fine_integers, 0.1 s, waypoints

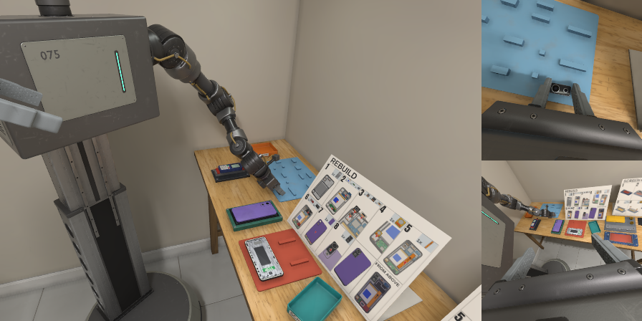R 368 -168 590, 10 81 -57, 99 -14 -3, 110. L 341 580 21, 34 55 -77, 85 -52 0, 39. Base. Camera 805 -266 719, -54 67 -51, 77 64 2
36826,-16802,59003,-17824,-15176,-8993,11000,34143,57990,2062,-23316,-13070,-8502,3938,0,0,0

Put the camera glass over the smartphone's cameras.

36834,-16795,59008,-17829,-15180,-8990,11000,34149,57992,3948,-23301,-13021,-8532,3525,3,1,-4
